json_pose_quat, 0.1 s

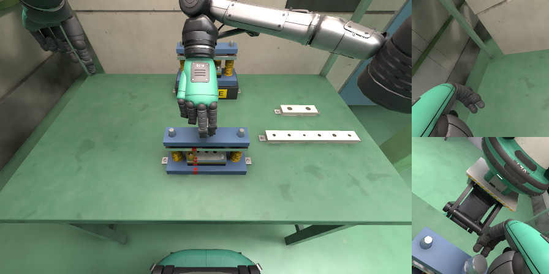R 408 -2 174, -2 -1 -100, -100 1 2, 33, tips 15 23 125, 24 71 126, 6 71 125, -10 40 66, -22 39 59. L 522 284 260, -1 1 -100, -71 -71 0, 62, tips 15 -8 124, 23 -85 125, 6 -86 126, -10 -40 66, -21 -39 60. Base. Head 0 44. Camera 137 0 465, 62 0 -78, 0 -100 0
{"right": {"position": [0.408, -0.002, 0.174], "rotation": [0.009, 0.704, -0.710, -0.005], "gripper": 0.033, "thumb": [0.015, 0.023, 0.125], "index": [0.024, 0.071, 0.126], "middle": [0.006, 0.071, 0.125], "ring": [-0.010, 0.040, 0.066], "little": [-0.022, 0.039, 0.059]}, "left": {"position": [0.522, 0.284, 0.260], "rotation": [0.002, -0.924, 0.382, 0.005], "gripper": 0.062, "thumb": [0.015, -0.008, 0.124], "index": [0.023, -0.085, 0.125], "middle": [0.006, -0.086, 0.126], "ring": [-0.010, -0.040, 0.066], "little": [-0.021, -0.039, 0.060]}, "base": [0.000, 0.000, 0.000], "head": [0.001, 0.771]}

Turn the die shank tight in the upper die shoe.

{"right": {"position": [0.408, -0.002, 0.175], "rotation": [0.008, 0.844, -0.536, 0.008], "gripper": 0.032, "index": [0.024, 0.072, 0.126], "ring": [-0.010, 0.041, 0.065], "little": [-0.021, 0.039, 0.059]}, "left": {"thumb": [0.015, -0.008, 0.125], "middle": [0.006, -0.085, 0.126]}}
